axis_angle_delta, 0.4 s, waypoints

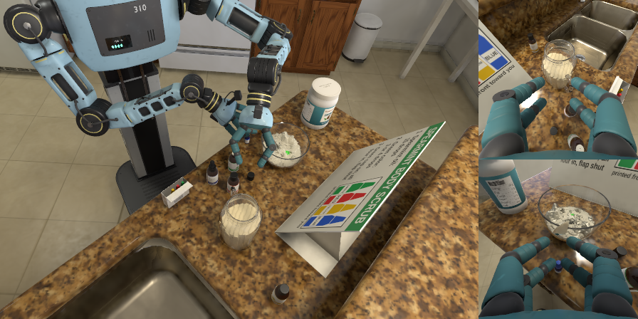R 437 234 983, 53 63 -56, 77 -64 0, 23, tips 19 -20 131, 19 20 131, -19 11 129, -19 -11 129. L 603 119 1084, 61 -47 -64, -61 -79 0, 37, tips 19 26 131, 19 -27 131, -19 -27 131, -19 27 131. Base. Camera 954 -166 1681, -49 35 -80, 50 86 7

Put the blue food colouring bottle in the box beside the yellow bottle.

right position: -0.8 -1.1 1.1; gripper: 2.4; thumb: 0.0 0.0 0.0; index: 0.0 0.1 0.0; middle: 0.0 -0.7 -0.3; ring: 0.0 0.7 -0.3
left position: 0.0 0.0 0.0; thumb: 0.0 0.0 0.0; index: 0.0 0.0 0.0; middle: 0.0 0.1 -0.1; ring: 0.0 0.0 0.0
base: 0.0 0.0 0.0
